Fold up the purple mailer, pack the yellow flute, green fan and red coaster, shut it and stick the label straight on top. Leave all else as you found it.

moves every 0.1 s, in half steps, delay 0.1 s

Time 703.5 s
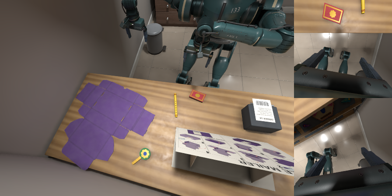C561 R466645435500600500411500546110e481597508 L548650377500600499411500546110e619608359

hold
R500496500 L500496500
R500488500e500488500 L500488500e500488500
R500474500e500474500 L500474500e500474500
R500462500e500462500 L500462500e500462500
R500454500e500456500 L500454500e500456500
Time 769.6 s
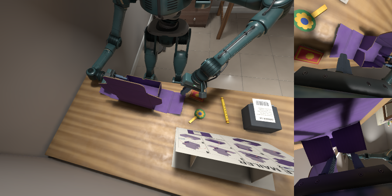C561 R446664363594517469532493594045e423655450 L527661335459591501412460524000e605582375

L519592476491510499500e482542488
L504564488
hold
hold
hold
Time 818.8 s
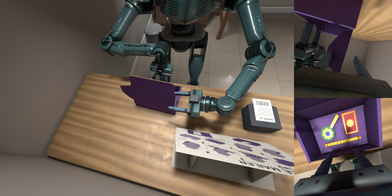C561 R499664358495599486405500532070e434620397 L507642318408523531468500405068e606622359

L480500498
L484502499500500500479
L488502499500502500500
L491500499500506500500
hold
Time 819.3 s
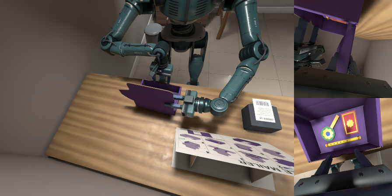C561 R499664358495599486405500532070e434620397 L503642319408521532467500406029e600622358

hold
hold
L500500500500500500485
hold
hold
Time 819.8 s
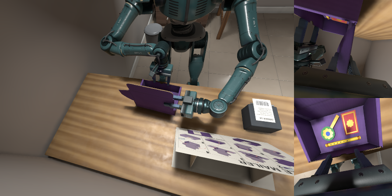C561 R499664358495599486405500532070e434620397 L502642319408521535465500406024e598622358

hold
hold
hold
L498502499501500498493
L498504499501500498493
L500504500500500500495
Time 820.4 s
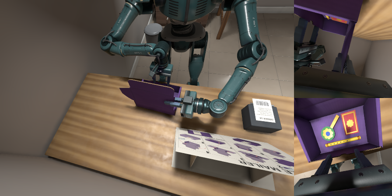C561 R499664358495599486405500532070e434620397 L502642318408521534465500406009e598622358

hold
hold
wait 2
R487468498499516484500
R468432493496536468460
R440434485495550458500
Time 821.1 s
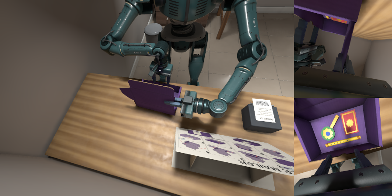C561 R498661358498599486407504536070e432620398 L502642318408521534465500406008e598622358

R418460482499554453500e421476601
R406474481504556449500
R403476479508556447500
R403476479512554447500
R405474479516552445500
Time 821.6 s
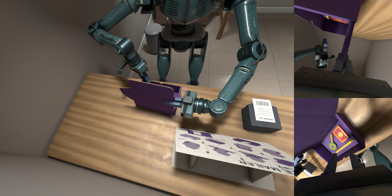C561 R477650353533592479445537575032e413613423 L502642318408521534465500406008e598622358

R405474479520548446500
R404474480524546444500
R407474477530542443500
R411474467531540444500
R428480446534534443500
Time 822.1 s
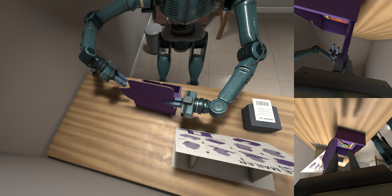C561 R450643347565571474504531595030e409609437 L502642318408521534465500406008e598622358

R449486423535530446500
R494494411525518464500
R532498415512508486500
R538502458
R524502507501500503510
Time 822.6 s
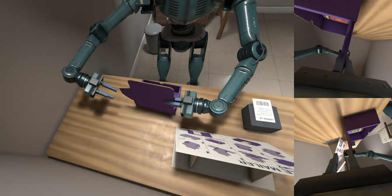C561 R442639328582549472532500595030e417615416 L502642318408521534465500406008e598622358

R512502525
R511500520498500499515
R517500517499500494500e490500525
R527502521498500489509
R535502519495500487500
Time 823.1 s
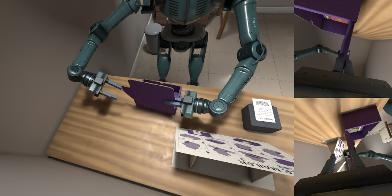C561 R447639332583549472532500595047e415616421 L502642319409520535464500407008e598622358

R546502515494498484508
R555500504494498481500
R561500496494500481504
R557502488494502484500
R547502484494500484500 L498504499
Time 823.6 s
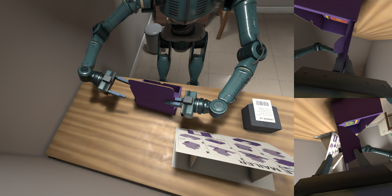C561 R459639334589534470532500595068e416621426 L502642319409521535464500407008e598622358

R539502483496500485500
R532502481495500487488
R526500484
R520500485498502496477
R516500487
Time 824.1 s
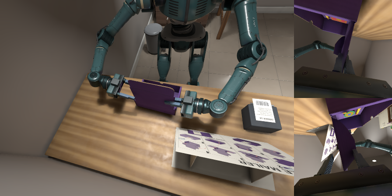C561 R469639330593522469531500595056e420627423 L502642318408520534465500406008e598622358

R512502489500500500481
R508502491502496501500
R506502495503494499481
hold
hold
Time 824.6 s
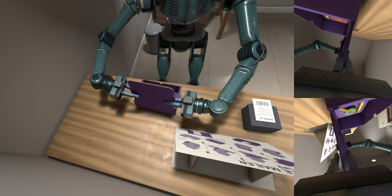C561 R472639328594521472529499596020e422628419 L502642318408520534465500406008e598622358

hold
R500500500500500500486
hold
R498502499
hold
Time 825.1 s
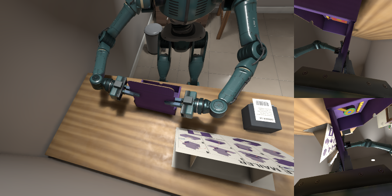C561 R473640328594521472529499596008e422628419 L502642318408520534465500406008e598622358

hold
L498502503501500498540
L498502503501500498540
L507502500500496500540
L521500498497494501540
R502502501 L534500497496494495532
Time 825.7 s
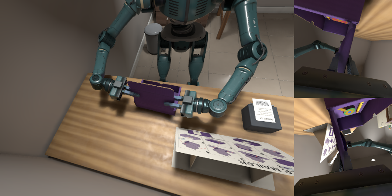C561 R472640328594521472529499596007e422628419 L502642319408521533466501406028e600622358

R502502501499498502500 L542500495495498489500
R502504504491500503500 L552500492496500485500
R503504509477500509500 L557494484491502484460
R504510515458500515500e490506532 L552470470479506485460
R506518519442500521500 L536448462466512486460
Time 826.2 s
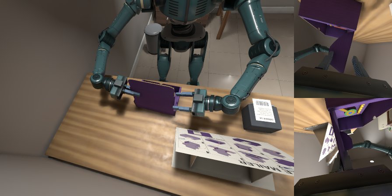C561 R473640329593521470529507596007e422629421 L514641317410531530468499405060e611619358

R505528521432502524500 L507442483451520483460
R503536517430502524500 L477450516440528481460e496434481
R501540513432502524500 L459464538439532480500
R500542507441502522500 L453478548442536479500
R501536503453502519500 L449484552443540477500
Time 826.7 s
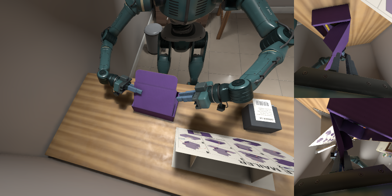C561 R475645334590517459522564574008e422635432 L515629316423558526448465422015e611603353

R500528500466502513500 L451484554445544477500
R500516500483502507500 L451482554451546476500
R498508499495500504500 L452484552455548474500
R498504499 L452490552456552472500
L451496554460554473500e413444506
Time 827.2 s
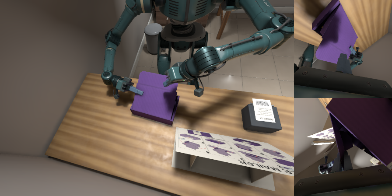C561 R475651335588514455515583554007e426640435 L501624331449584517416454473000e597590350

L453510555464556471500
L454522553469554471500
L447540559480540479500
L446548557491520489500
L465534537498508496500
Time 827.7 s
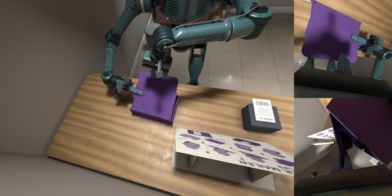C561 R475651335588514455515583554007e426640435 L488628345478597507407477528000e573580354

L486512513
hold
hold
L501512498499502502500
L503524499496506502500
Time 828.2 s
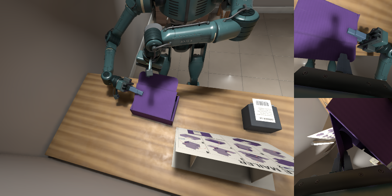C561 R475651335588514455515583554007e426640435 L483633350480598507407479531000e568582356

L505530503491506503500
R499500497 L504534508485502504500
R499498497504500498500 L507540515482500505500
L509544518481500506500e519500494
L509548518483500507500
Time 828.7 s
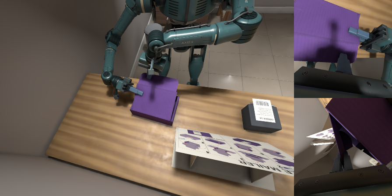C561 R475651335588514455514583554007e426640435 L484640351477597497409479536000e571584354

L507548515483500507500
L501546503481500506500
L495542489482500505500
L490536479484500506500
L489532473484500506500
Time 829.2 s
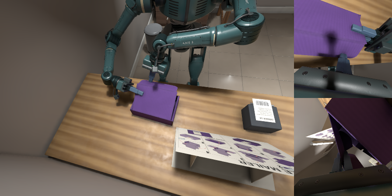C561 R475651335588515455514583554007e426640435 L484650352470593479410480540000e574586354

L490524472487500505500
L491518474489500505500
R501500503498500499500 L493516478493500503500
R503506507493500503500 L494514484e494504501
R504510508489498505500 L498514492e493500500
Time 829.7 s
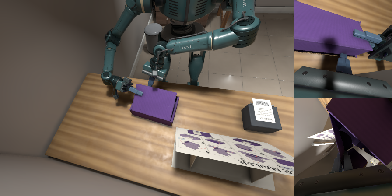C561 R475651334588514454515583554007e426640435 L482655346466589469411481542000e573589354

R504514508488498504500 L499514497
R504516508488498504500 L501512498
R504516508487498505500 L502510501
R503516507487500505500 L502506504
R503514507489500505500 L503502507
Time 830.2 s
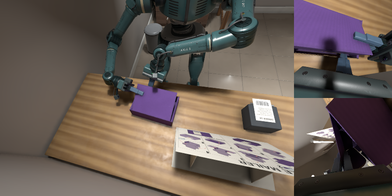C561 R475653336587512453512589545007e428642437 L482659346466589469412481543000e572589354

R501510506493498503500
L503500499
hold
hold
R502508504496500502500 L506502502
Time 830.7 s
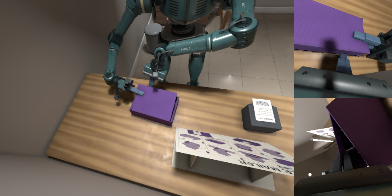C561 R475655336587511452510591540007e429643438 L482659347466589469412481543000e572590354

R502510504493500503500 L513506506507500497500
R502512504492498504500 L515512503531500487500
R501512503492498504500 L514516497551500479500
L507518497539500486500
R499506502499500502510 L502520501
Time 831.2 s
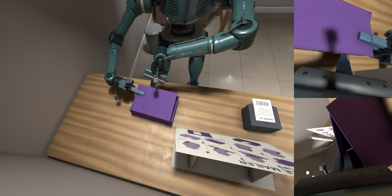C561 R476656337587510452508594534007e430645439 L486661348474596488410480538000e573593354

R501508503502500501509 L499514502
R498510503 L500514500500500500500
R487506508500500500500 L500514500
R474504516e487490515
R458500522
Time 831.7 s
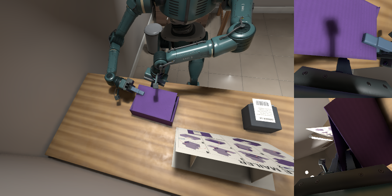C561 R475657338587510452507594533017e430645439 L486663348475597494410479537000e572595354

R447496527
R438494533
R437494534
R461496522
R487498505
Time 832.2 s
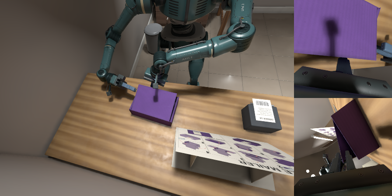C561 R461656346587511451507594534016e425640446 L485663348475597494410479537000e572595354

R498500499
hold
hold
hold
hold
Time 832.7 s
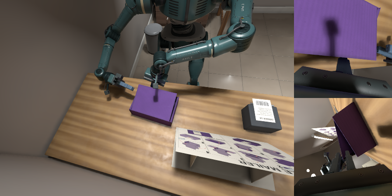C561 R459656347587511452507594534016e424640447 L485663348475597494410479537000e572595354

R499502497
hold
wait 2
L505466511505500496500
L509420516511500495500
Re500500500 L513394495511502495500e511446495
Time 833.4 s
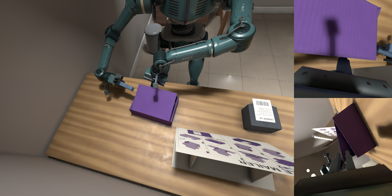C561 R459656346587511452507594534016e424640447 L486660349476597496409479537000e572594354

L518410466511502495500e507454497
L512464437511500495500
L505522426511500495500
L500556454508500496500
L502564489503500499500
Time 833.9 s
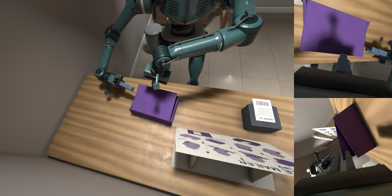C561 R459656346587511452507594534016e424640447 L489646339480598506409479536000e572588354

L503556507
L503546507
L502536504
L501528503
L500522500
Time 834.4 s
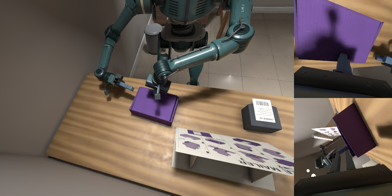C561 R459656346587511452507594534016e424640447 L489659338480598508409479535000e572596355

L500516500
hold
L500500500
L500482500e501484498
L500460500e505472496
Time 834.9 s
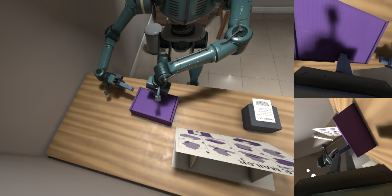C561 R459656346587511452507594534016e424640447 L490662338480598508409479535000e571598355

L500434500e503462495
L500424500e505458496
L500446500e501470498
L500482500
R500502500
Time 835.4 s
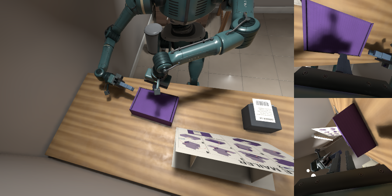C561 R459656346587511452507594534016e424640447 L490648338480598507409479535000e572589354

hold
hold
hold
L542506495486518510534
L586512491472536520500
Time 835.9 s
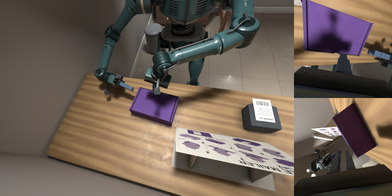C561 R459656346587511452507594534016e425640447 L490648338480598507410479537000e572589354

L613514488464542524500
L616514490461546522500e661500499
L617514493458546519500
L618514494454546517500
L618514494451544515500
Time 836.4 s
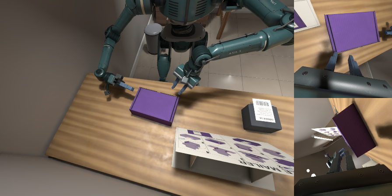C561 R459656346587511452507594534016e424640447 L520651335459590484437485576034e612590352

L618514491450540512500e642512569
L619514492450538509500e635510586
L619512492447536507500e625510601
L621512491443534505500e612504612
L620512488440532502500
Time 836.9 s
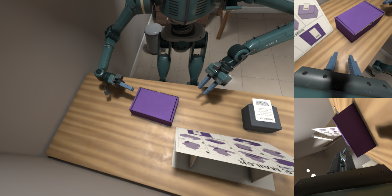C561 R459656346587511452507594534016e425640447 L552655334442572462470524592034e650593373

L620510488438530501500
L619510490440526500500
L589508494455518498500
L547504499477508499500
L519500496488504499500
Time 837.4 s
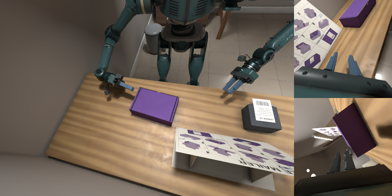C561 R459656346587511452507594534016e424640447 L581658332432550447490566575034e668594402

L513502499491502499500
L513502499493502500500
Re502500501 L516502499493500500500e505510518
L517500497490502500500e504510519
L520504499490502500500e504508519
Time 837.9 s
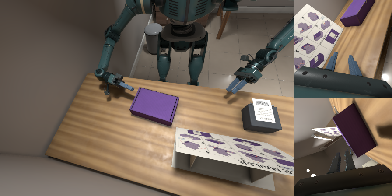C561 R459656346587511452507594534016e425640447 L584658332431547445492571570034e670595406

Re500500500 L521502498491502499500e505506518
L518500498491502499500
L518502498491502499500
L517500497490500500500
L517500497490502500500
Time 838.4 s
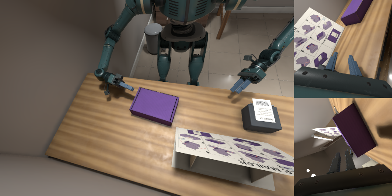C561 R459656346587511452507594534016e425640447 L589658331430543443495577564034e671596410

L517502500491502499500
L518502498491502499500
L541504497480504498500
L579506494457508495500
L608510495447508492500
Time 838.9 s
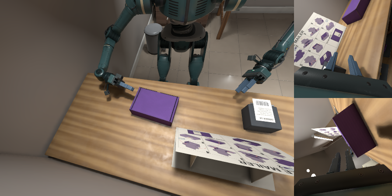C561 R459656346587511452507594534016e425640447 L597659331429535439498586552034e671593411

L620512495450506492500
L599510498463504494500
L549504500
L510500500
hold
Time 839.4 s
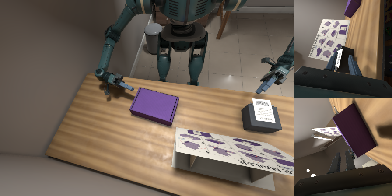C561 R459656346587511452507594534016e425640447 L620661330427518434505597522034e671592412

hold
hold
L495500462
L488502429
L491502433
L494500459
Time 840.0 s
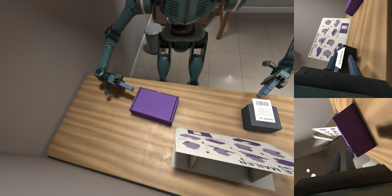C561 R459656346587511452507594534016e425640447 L619661323427518434504597522034e671599411

L497498483
L498500496
hold
L500500500500500500466
hold
hold
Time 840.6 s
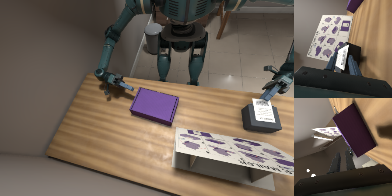C561 R459656346587511452507594534016e425640447 L618661317427518434504597522034e670603410

hold
hold
hold
hold
hold
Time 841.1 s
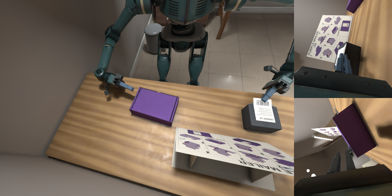C561 R459656346587511452507594534016e425640447 L618661317427519434505597522000e670603410

hold
hold
L499502502
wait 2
R504498488497496529483 L500482500
R506498477494490559500e461448476 L498460499
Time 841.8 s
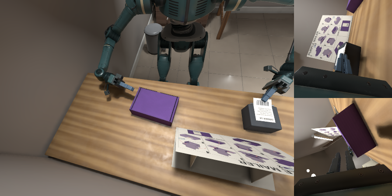C561 R459656346587511452507594534016e425640447 L618661317427519434505597522000e670603410

R505496475494486569500 L500442500
R503498475496482570500 L495436504
R503496475497478568500 L463436508
R501494477498474567500 L423446513498502499500
R499494477502470564500 L394466517497504501500
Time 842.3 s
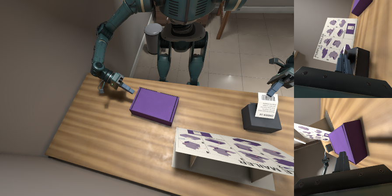C561 R461655340573557462449582525000e416627436 L614647318427519434505597522000e671590411

R497494476505466564500 L380486519497506501500
R497492476508464562500 L376498521499506502500
R497490476509464557500 L378500522499504502500
R501482467510468548500 L376500521497504501500
R504476459509474536500 L376500521498504499500
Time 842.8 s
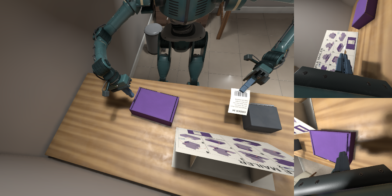C561 R460653333537591483408538503000e420619414 L583642323425517437505598521000e670603410

R504480469506484519500 L375500523500506500500
L378502522499506502500
R500500500 L376502521497504501500
L374502520498504499500
L375504519500504500500
